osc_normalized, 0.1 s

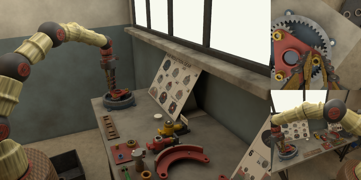R 726 320 904, 0 -1 -100, -23 97 -1, 18. Camera 21 -829 1432, 57 73 -39, 76 -64 -8

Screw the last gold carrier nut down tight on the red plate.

[0.000, 0.001, -0.003, 0.000, 0.000, 0.000, 0.86]
